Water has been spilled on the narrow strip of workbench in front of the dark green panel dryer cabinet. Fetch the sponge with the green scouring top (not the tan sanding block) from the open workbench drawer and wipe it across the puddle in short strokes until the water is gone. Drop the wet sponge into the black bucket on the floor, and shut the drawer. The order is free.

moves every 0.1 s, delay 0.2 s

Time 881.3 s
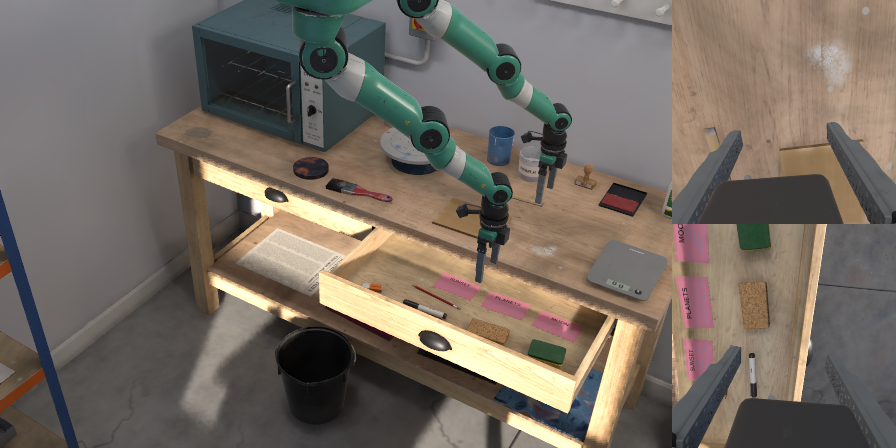C536 R599824647500600500445500416080e556720646 L654824734500600500445500416080e610720731

hold
B503498499
B512493496
B523486492
B534478488
B542473485
B549469482
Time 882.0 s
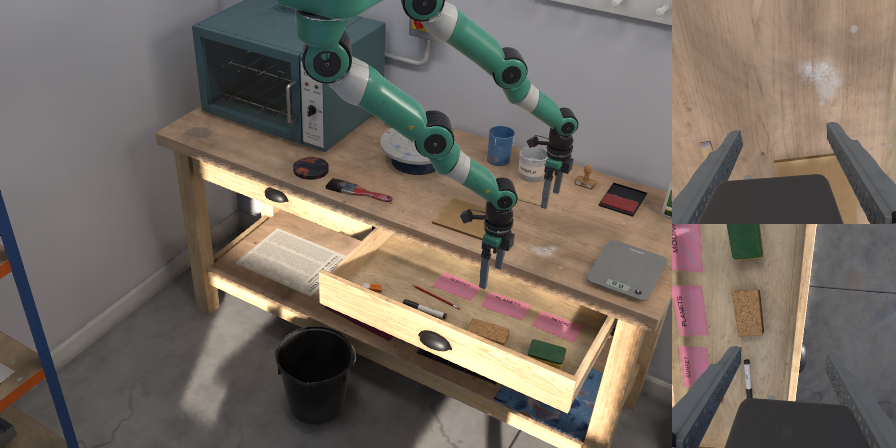C536 R602824636500600500443500418080e559720635 L659824722500600500443500418080e616720720

B552467481
B553466481
B550468482
B545471484
B538475486
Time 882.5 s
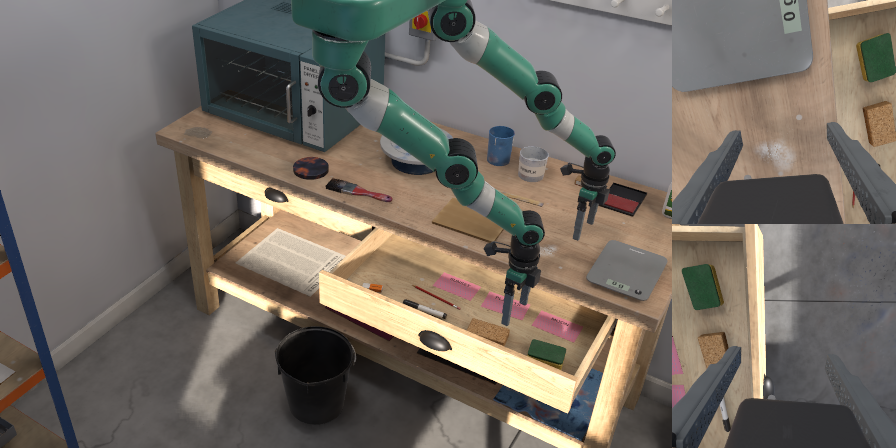C536 R612824600500600500438500422080e568720603 L674824682500600500438500422080e631720683

B530481489
B519488493
hold
hold
hold
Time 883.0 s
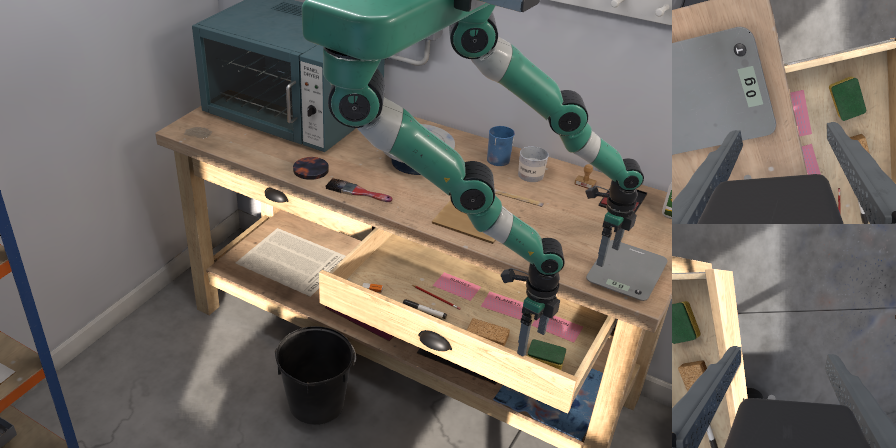C536 R615824582500600500435500424080e572720587 L680824661500600500435500424080e637720665

hold
hold
R502505494500500497500 L498507496500499498500
R504509486499500493500e484517495 L495516491499498496500e482519497
R504514477498500489500 L488527485498497492500
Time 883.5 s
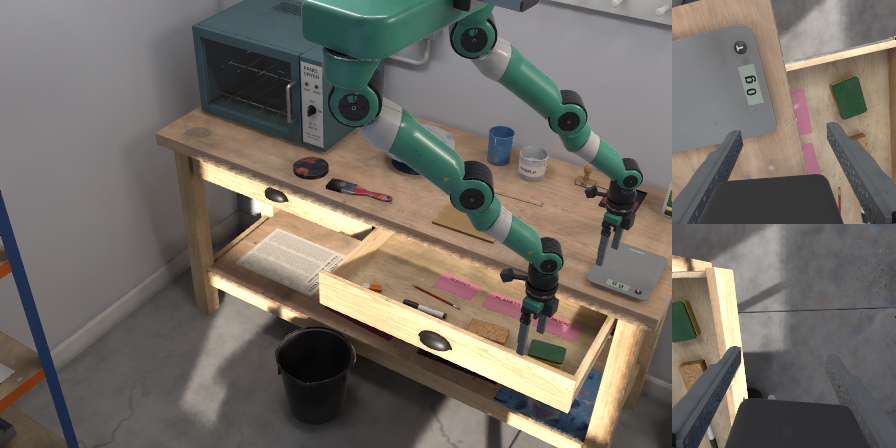C536 R615824583500600500435500424080e572720587 L680824662500600500435500424080e637720665

R503514471497500486500 L482532481496496489500
R499511466495499483500 L475534478495495487500
R495506464494499482500 L469531477494494486500
R489499464492500482500 L462525479493493485500
R484492465491501482500 L457517481492493485500
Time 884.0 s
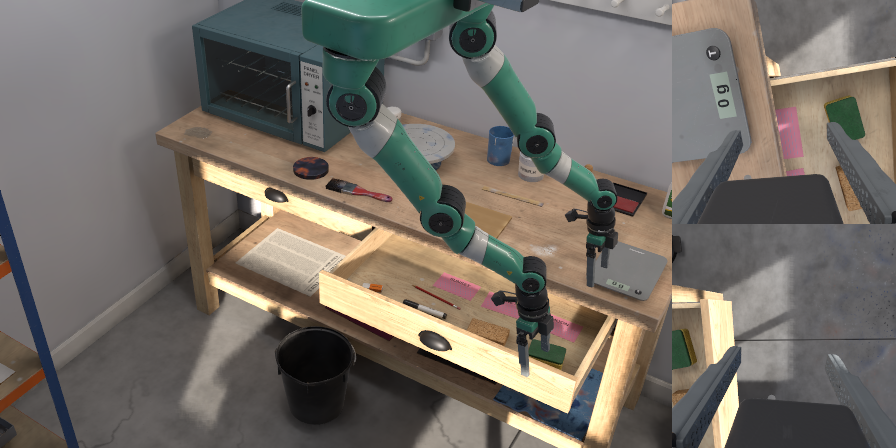C536 R616829570520598496437510423080e558732584 L673837654515599496440506420080e621734663

R479483468490501482500 L453506484491494486500
R476476471489501483500 L452496487490494486500
R473468474488501484500 L452486491489494487500
R470463477488501486500 L454480494489495488500
R471462481488501487500 L459475496490496489500
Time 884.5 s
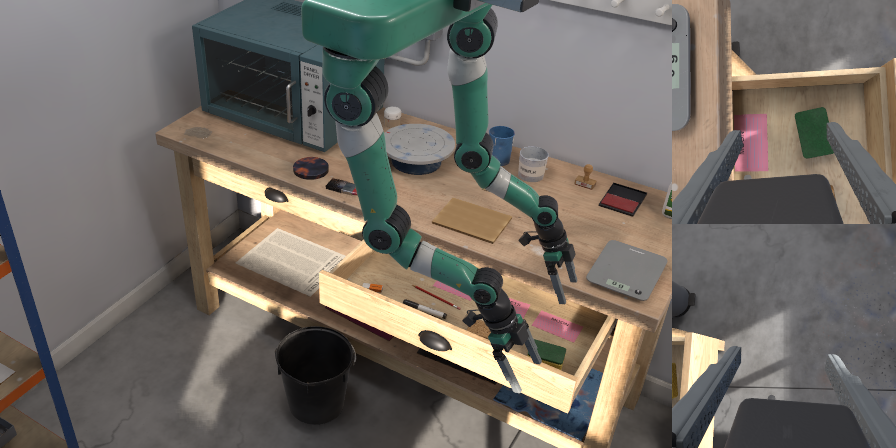C536 R608823556545587482440516422080e530745587 L652841646537592486451507413080e586747667

R474464486489501489500 L465474497491497491500
R481471490491501492500 L474477498493497493500
R487478493494501495500 L483483499495498495500
R494488496 L492491499
L497496500
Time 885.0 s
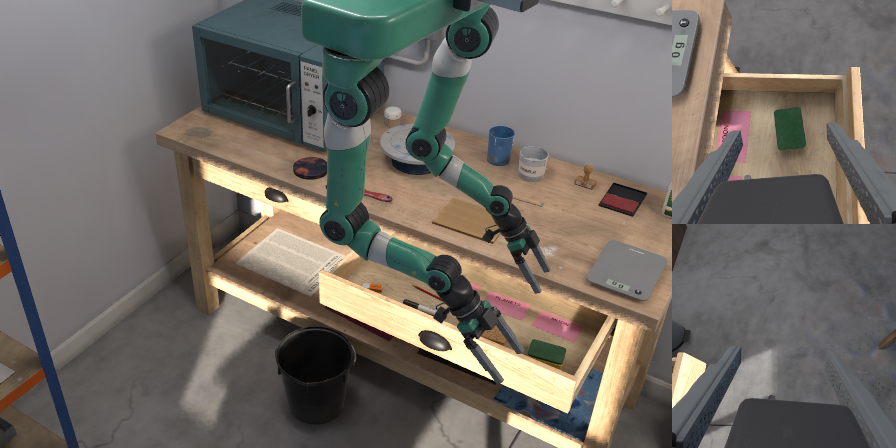C536 R595807549559574469441513420080e508747596 L635830645551583477457501410080e558744676

hold
hold
hold
R500501500 L500502499
R500505500e499506500 L500506499e500506499
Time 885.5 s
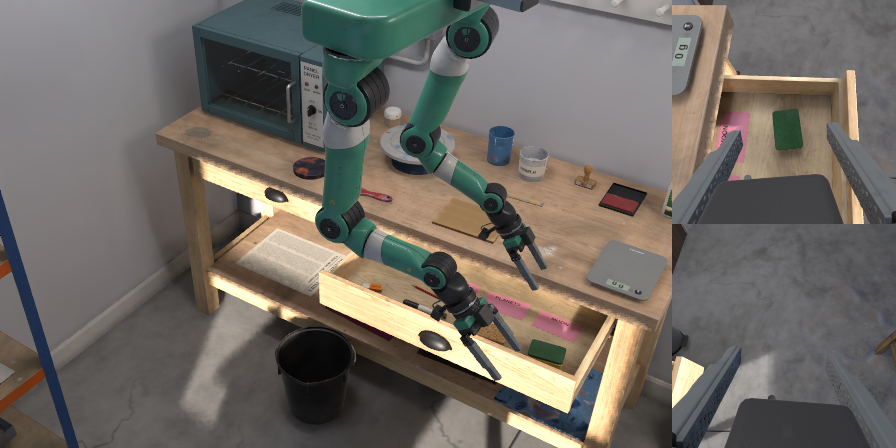C536 R594805548560573467441513420080e506746597 L634829645553582476457501409080e555743678

R500512500e499513500 L500512500e500513499
R500520500e500520500 L500519501e499520499
R500526500e500523500 L500525500e501523498
R500529500e501524499 L500530500e503525498
R500527500e500524500 L500528500e502525498
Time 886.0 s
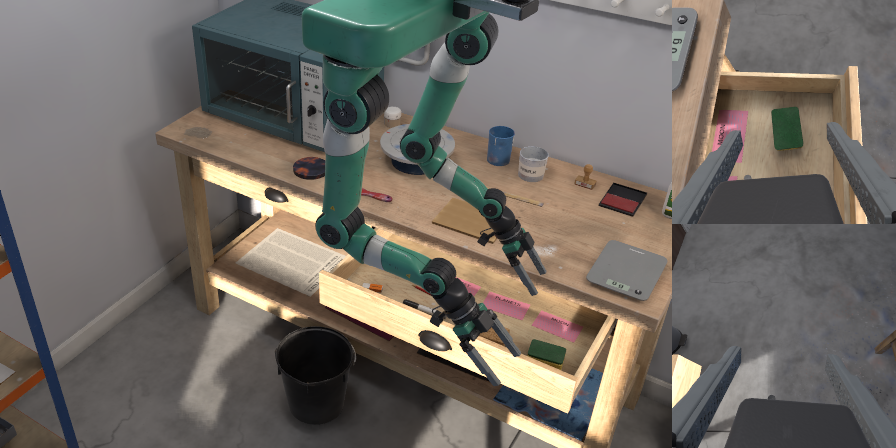C536 R594811548560573467441513420080e506750597 L634834645553582476457500410080e555746678

R500525500e500524500 L500525500e500524499
R500524500e500524500 L500523500e499524499
R500524500e500524500 L500524500e500524499
R500524500e500524500 L500525500e500524499
R500524500e500524500 L500525500e500524499
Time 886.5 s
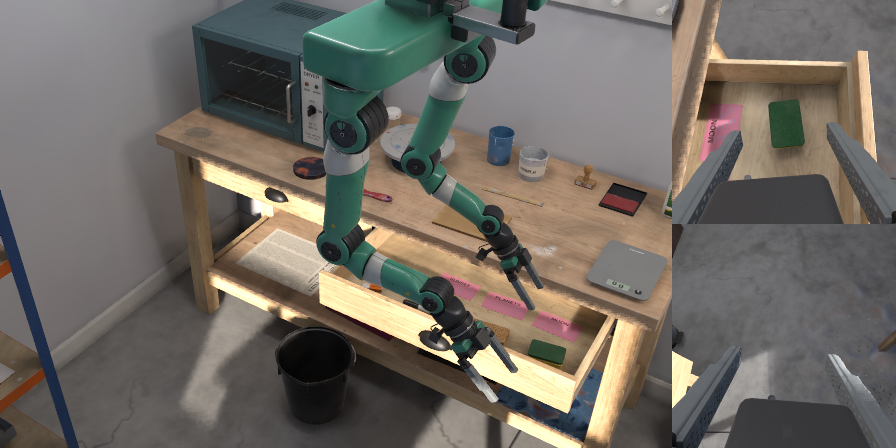C536 R594824548560573467441513420080e506764597 L634848645553581476457500410080e556760677

R500524500e500524500 L500524500e500524500
R500523500e500524500 L500523500e499524500
R500524500e500524500 L500523500e499524500
R500524500e499524500 L500524500e499524500
R500524500e499524500 L500524500e499524500
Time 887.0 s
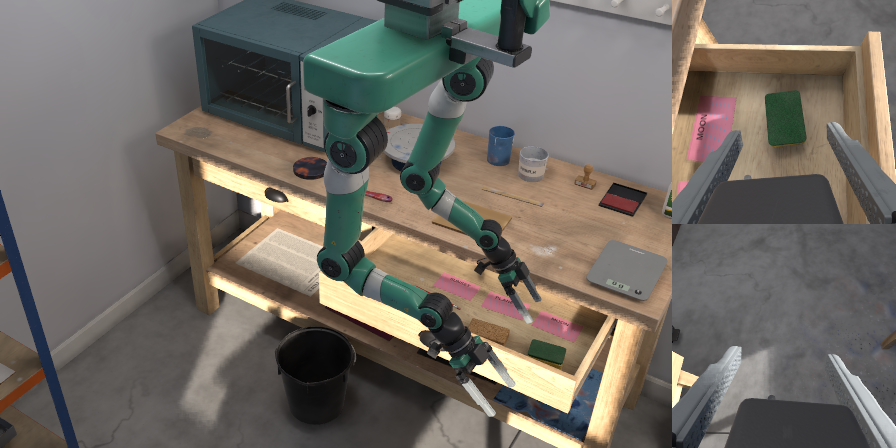C536 R595834548560573467441513420080e506773597 L634858645553581476457501410080e556769677

R500523500e499524500 L500523500e499524500
R500520500e499524501 L500520500e497523500
R500515500e498522501 L499515500e496520501
R500508500 L500508500
hold
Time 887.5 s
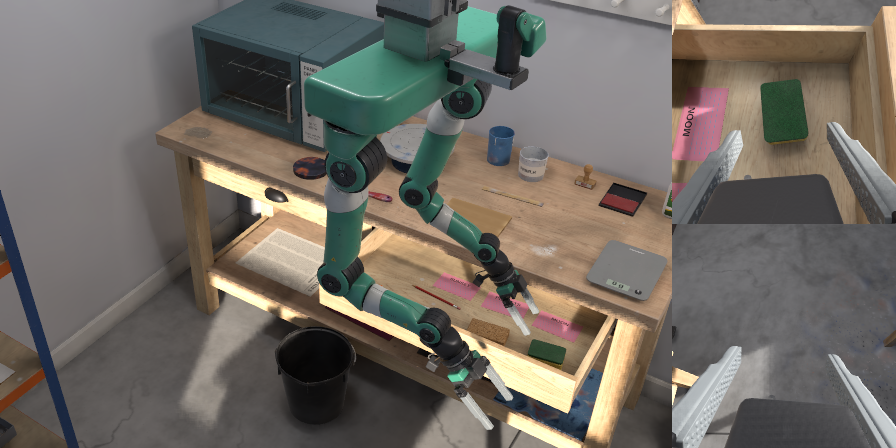C536 R595845548560573467441513420080e506786597 L634869645553582476457500410080e555782678

hold
L500501500
hold
hold
L503508498499499500500
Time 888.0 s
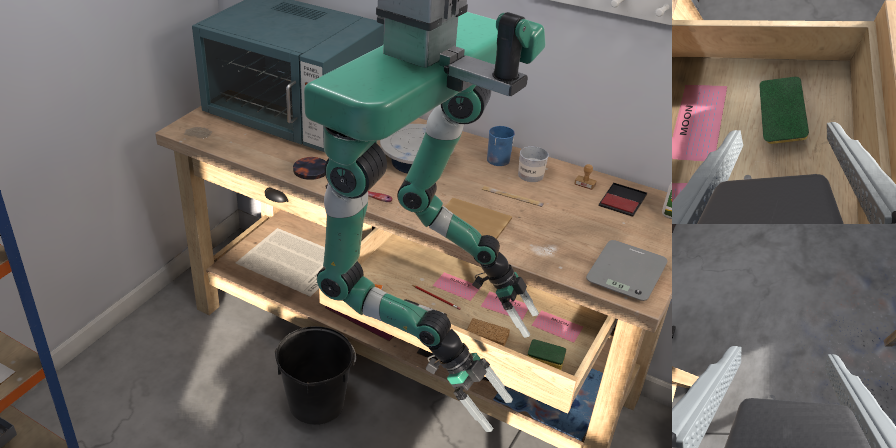C536 R594846548560573467441513420080e506787597 L634869645553582476457501410080e555783678

L508517496
L514528494499498500500
L518535493500497500500
L520538492
L520536491
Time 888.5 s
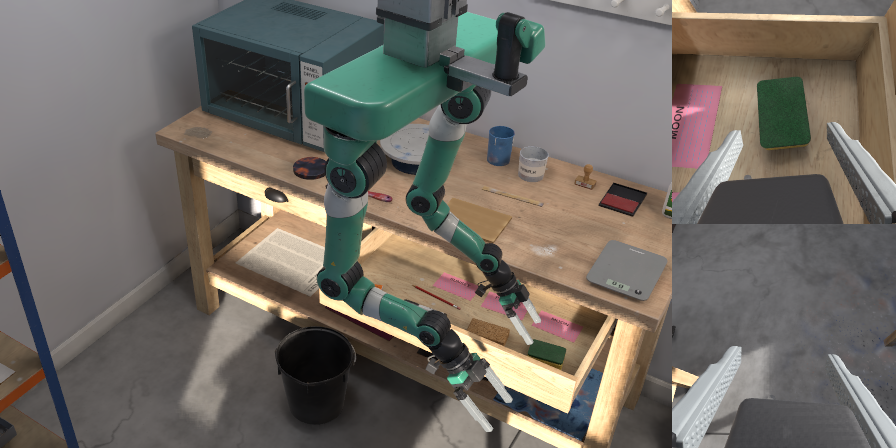C536 R594846548560573467441513420080e506787597 L638879643553581476460500408080e564786675

L517528492
L512520495
L506512498
hold
hold
